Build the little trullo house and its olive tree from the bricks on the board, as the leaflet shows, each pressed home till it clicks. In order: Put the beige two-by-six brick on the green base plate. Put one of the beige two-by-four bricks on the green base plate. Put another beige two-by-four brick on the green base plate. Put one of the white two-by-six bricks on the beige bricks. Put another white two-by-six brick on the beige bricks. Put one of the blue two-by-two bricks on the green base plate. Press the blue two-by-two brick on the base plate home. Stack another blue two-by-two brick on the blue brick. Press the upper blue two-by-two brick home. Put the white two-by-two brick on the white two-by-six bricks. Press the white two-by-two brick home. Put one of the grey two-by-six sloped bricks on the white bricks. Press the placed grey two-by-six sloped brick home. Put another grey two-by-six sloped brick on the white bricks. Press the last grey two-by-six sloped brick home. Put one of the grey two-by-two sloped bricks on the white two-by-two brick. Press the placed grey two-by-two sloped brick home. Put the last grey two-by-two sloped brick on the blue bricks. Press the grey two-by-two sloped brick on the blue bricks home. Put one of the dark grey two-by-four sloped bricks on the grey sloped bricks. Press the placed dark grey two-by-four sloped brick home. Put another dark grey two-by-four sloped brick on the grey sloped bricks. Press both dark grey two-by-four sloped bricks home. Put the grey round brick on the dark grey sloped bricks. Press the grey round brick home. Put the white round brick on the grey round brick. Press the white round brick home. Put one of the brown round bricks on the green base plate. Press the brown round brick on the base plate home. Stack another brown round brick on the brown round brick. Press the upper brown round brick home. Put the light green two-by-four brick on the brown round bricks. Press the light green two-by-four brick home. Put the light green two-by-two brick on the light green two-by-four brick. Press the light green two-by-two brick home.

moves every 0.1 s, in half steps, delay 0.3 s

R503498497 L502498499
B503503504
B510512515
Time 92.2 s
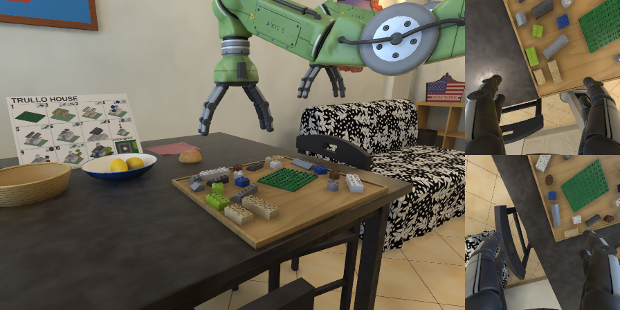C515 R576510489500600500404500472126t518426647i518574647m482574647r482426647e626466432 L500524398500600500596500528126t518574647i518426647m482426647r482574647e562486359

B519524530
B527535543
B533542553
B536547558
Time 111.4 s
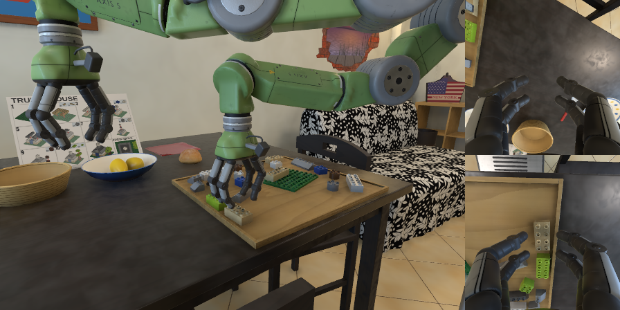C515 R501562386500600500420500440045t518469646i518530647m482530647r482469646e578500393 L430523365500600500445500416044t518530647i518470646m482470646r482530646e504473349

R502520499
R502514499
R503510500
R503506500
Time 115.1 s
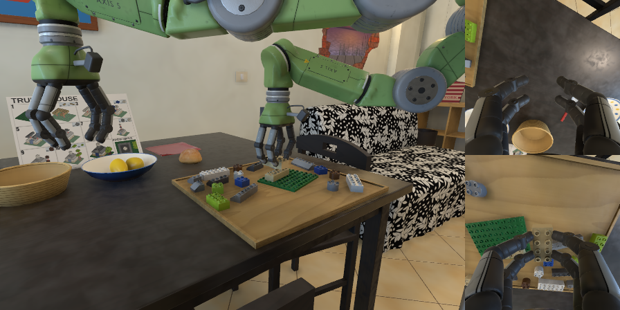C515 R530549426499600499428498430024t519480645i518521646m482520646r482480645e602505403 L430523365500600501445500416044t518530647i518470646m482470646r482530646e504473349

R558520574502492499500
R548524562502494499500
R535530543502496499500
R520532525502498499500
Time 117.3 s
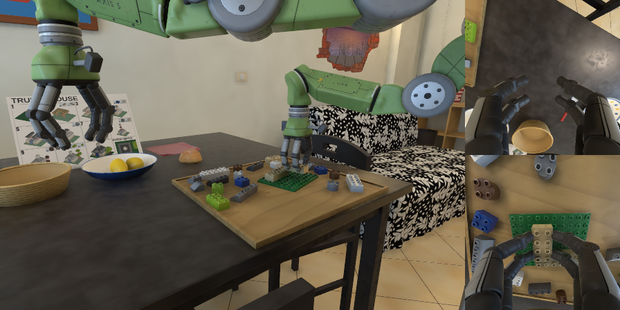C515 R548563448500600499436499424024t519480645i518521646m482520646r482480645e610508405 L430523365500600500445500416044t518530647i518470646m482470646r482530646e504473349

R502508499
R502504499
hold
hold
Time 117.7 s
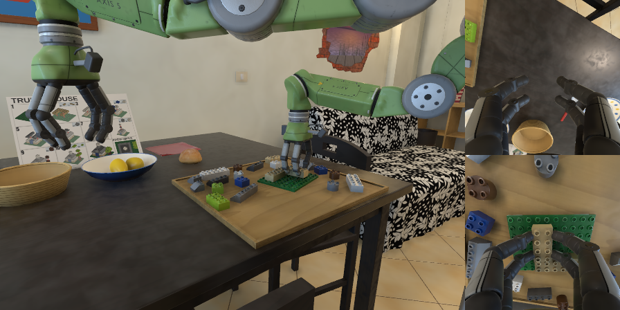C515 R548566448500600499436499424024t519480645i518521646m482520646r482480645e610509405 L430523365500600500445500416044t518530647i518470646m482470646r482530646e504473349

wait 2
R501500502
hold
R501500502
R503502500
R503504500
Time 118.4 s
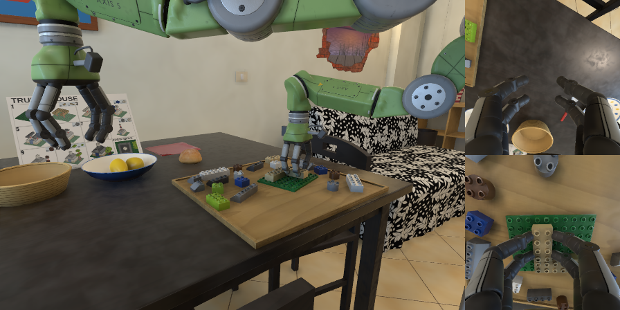C515 R548566449500600499436499424024t519480645i518521646m482520646r482480645e610509405 L430523365500600500445500416044t518530647i518470646m482470646r482530646e504473349

R503506500
R503506500
R503508500
R502514499
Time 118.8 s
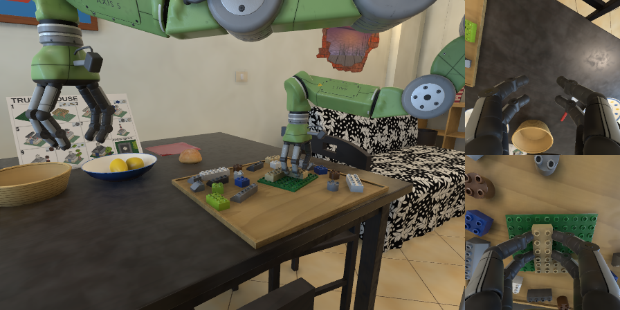C515 R547567449500600499436499424024t519480645i518521646m482520646r482480645e610509405 L430523365500600500445500416044t518530647i518470646m482470646r482530646e504473349

R502522499
R503528500500500500500
R503532500
R504530499
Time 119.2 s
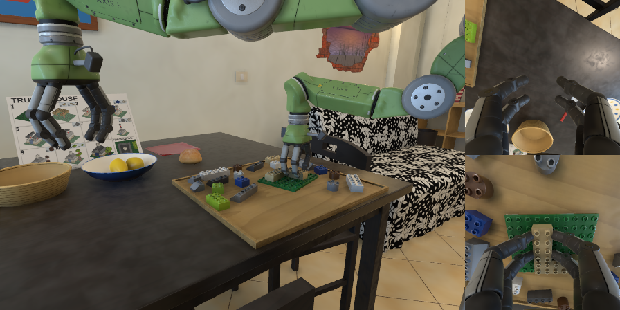C515 R547568449500600499435499424024t519480645i518520645m482520645r482479645e610509405 L430523365500600501445500416044t518530647i518470646m482470646r482530646e504473350

R504528499
R504522499
R504514499
R504510499
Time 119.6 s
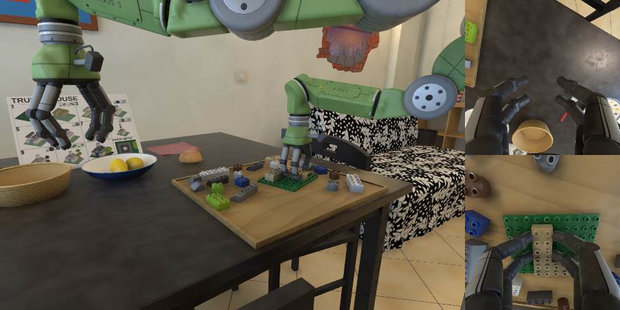C515 R547569449499600500435500424024t519480645i518520645m482520645r482479645e610509405 L430523365500600501445500416044t518530647i518470646m482470646r482530646e504473350

hold
R503508500
hold
hold
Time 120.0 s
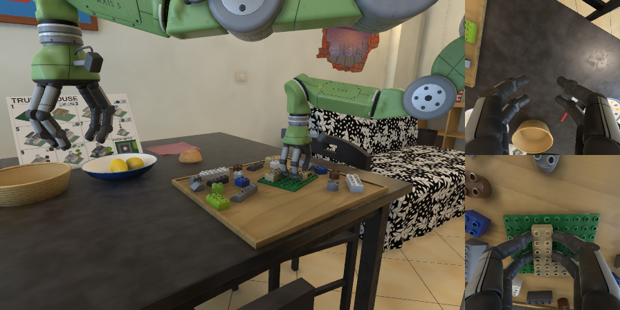C515 R547568449500600499435500424024t519480645i518520645m482520645r482479645e610509405 L430523365500600501445500416044t518530647i518470646m482470646r482530646e504473349

R503506500t500525488i500464481m500464481r500536481
R503502500t500509497i500486496m500486496r500514496
Rt500499500i500500501m500500501r500500501
R503500500t500499500i500501500m500501500r500499500
R504500499t500498500i500501500m500501500r500499500
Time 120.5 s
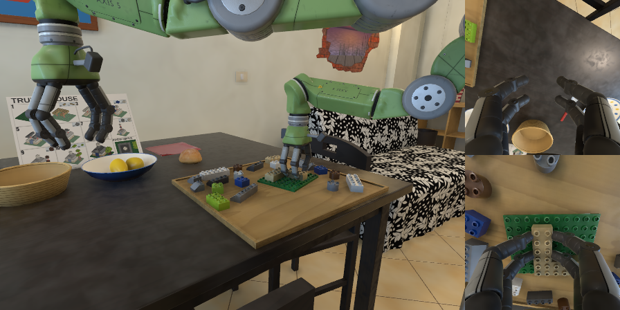C515 R547568449500600499435500424024t519480645i518520645m482520645r482479645e610509405 L430523365500600501445500416044t518530647i518470646m482470646r482530646e504473349

R504498499i500501499m500501499r500499499
R502486499
R501474502
R500458510500492500500
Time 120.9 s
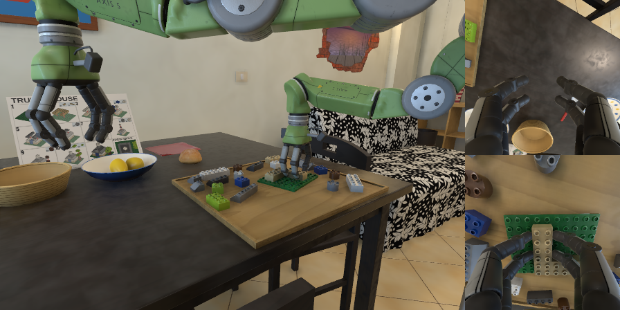C515 R547568449500600499435499424030t519477645i518523646m482523646r482477646e610509405 L429523365500600500445500416044t518530647i518470646m482470646r482530646e504473349

R498446523500482500500i500502501m500502501r500498501
R491446543500468500500t500498501m500503501
R488454561500456500500t500497501i500503501m500503501r500497501
R487466573500448500500
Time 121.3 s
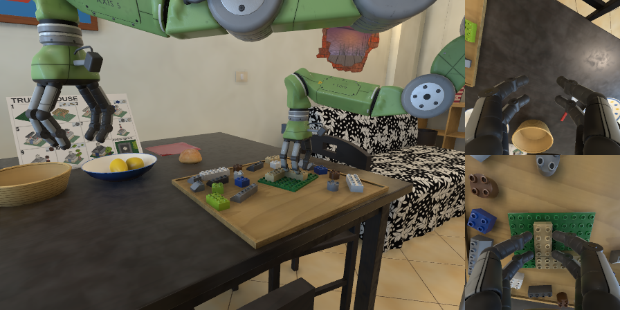C515 R547563450500600499437499422031t519477645i518523645m482523645r482477645e610508405 L430523365500600500445500416044t518530647i518470646m482470646r482530646e504473349

R487474575500444500500m500502500
R485480577502442499500
R485486577503442500500
R486492578501442502500
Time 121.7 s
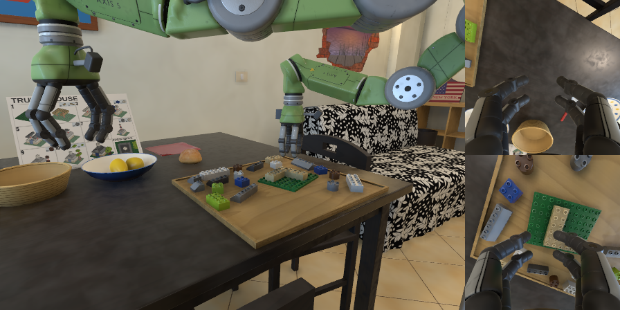C515 R544553463500600499467499406036t519474646i518526646m482526646r482474646e601502415 L430523365500600500445500416044t518530647i518470646m482470646r482530646e504473349

R488498577501444502500
R487504573501446502500
R489510569501448502500
R491516559501456502500
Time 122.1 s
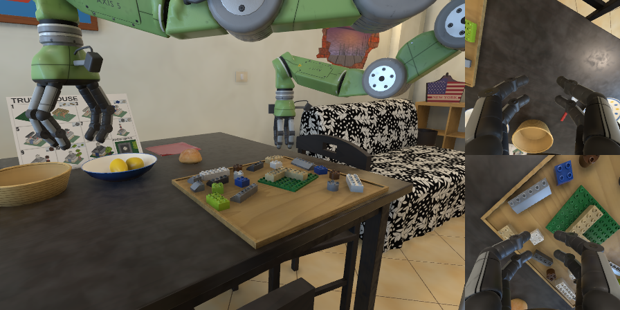C515 R541551480501600499509499400036t519474646i518526646m482527646r482474646e593496427 L430523365500600501445500416044t518530647i518470646m482470646r482530646e504473349

R492522548503464503500
R496528529504476502500
R499528514503488500500
R501524504
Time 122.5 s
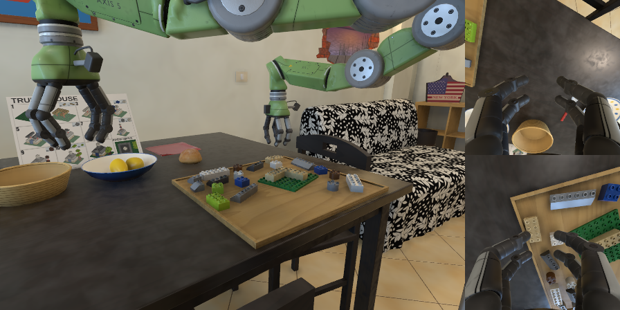C515 R539553494501600499542498409036t519474646i518526646m482527646r482474646e588491437 L430523365500600500445500416044t518530647i518470646m482470646r482530646e504473349

R503516500
R502510499501500502500
R502506499
R502504499
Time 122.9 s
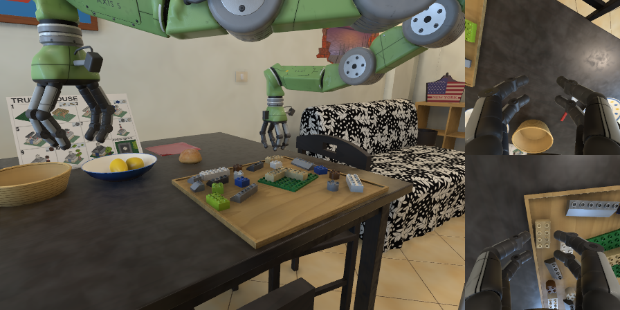C515 R538558497501600499550499413036t519474646i518526646m482527646r482474646e587491438 L430523365500600501445500416044t518530647i518470646m482470646r482530646e504473349

hold
hold
hold
Re500486500
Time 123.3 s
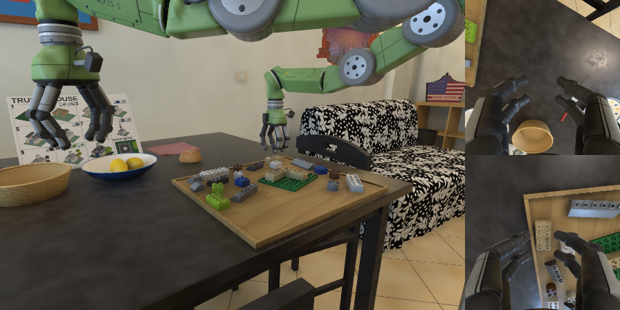C515 R538560497500600500550500413036t519474646i518526646m482527646r482474646e587491438 L430523365500600500445500416044t518530647i518470646m482470646r482530646e504473349

hold
R504500499
hold
hold
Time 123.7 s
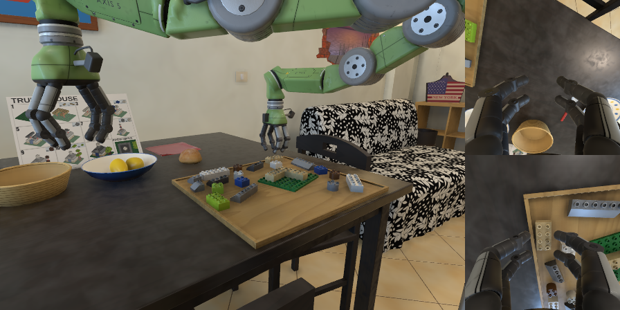C515 R538560497500600500550500413036t519474646i518526646m482527646r482474646e587491438 L430523365500600500445500416044t518530647i518470646m482470646r482530646e504473349

hold
R502508496
R503518495
R503524495
R503526497
R503526500
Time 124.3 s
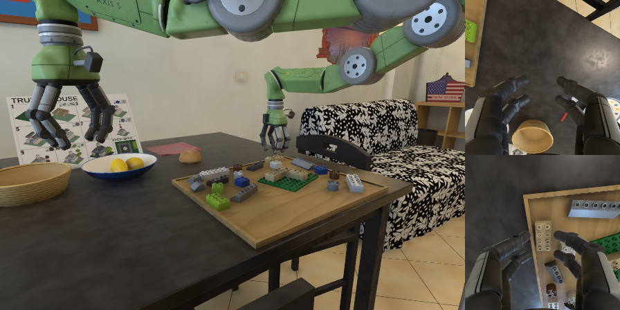C515 R538561497500600500550500413036t519474646i518526646m482527646r482474646e587491438 L430523365500600500445500416044t518530647i518470646m482470646r482530646e504473349

R503520500
R502514499
R502510499
hold
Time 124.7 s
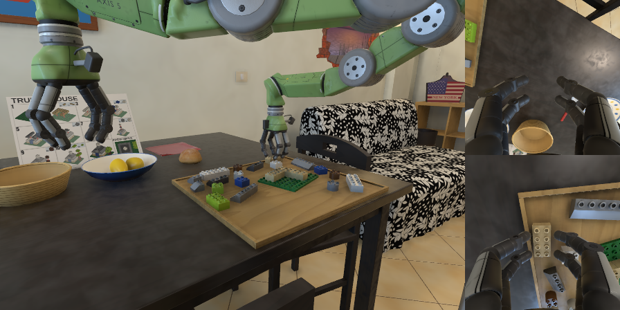C515 R538567497500600500550500413036t519474646i518526646m482527646r482474646e587491438 L430523365500600500445500416044t518530647i518470646m482470646r482530646e504473349

R504502499
hold
hold
hold
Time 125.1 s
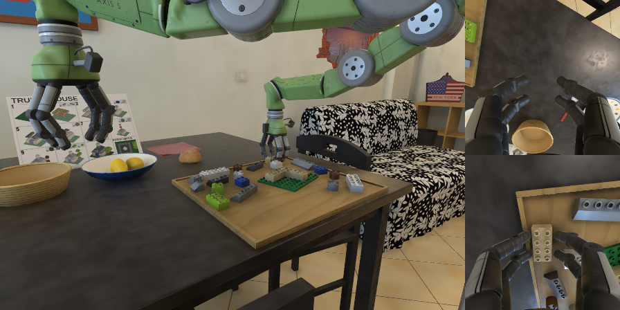C515 R538569497500600500550500413036t519474646i518526646m482527646r482474646e587492438 L430523365500600500445500416044t518530647i518470646m482470646r482530646e504473349

Rt500504500i500495500m500495500r500505500
Rt500510500i500489500m500490500r500510500
Rt500503500i500498500m500498500r500502500
Rt500509497i500485495m500486495r500515495
R502500499t500522490i500467483m500468484r500532484
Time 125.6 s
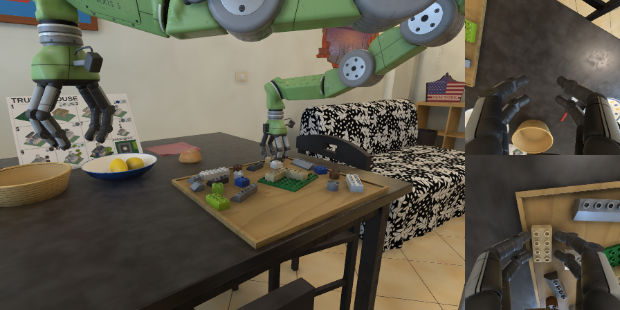C515 R538569497500600500550500413033t519476646i518524646m482525646r482475646e587492438 L430523365500600500445500416044t518530647i518470646m482470646r482530646e504473349

Rt500534481i500453469m500454470r500546470
Ri500454470m500455472r500545472
Ri500455471m500456473
hold
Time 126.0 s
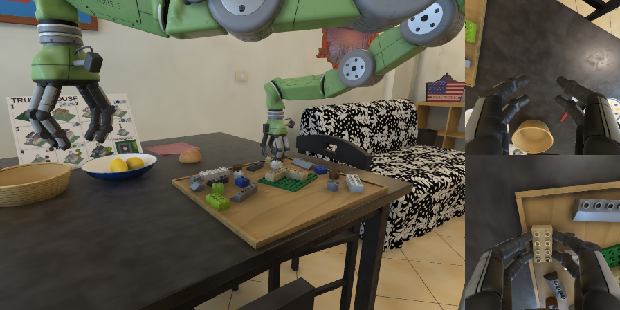C515 R538570497500600500550500413025t519479646i518521646m482521645r482479645e587492438 L430523365500600500445500416044t518530647i518470646m482470646r482530646e504473349

Rt500531483
R502492499
R503482497
R502466493500504500500
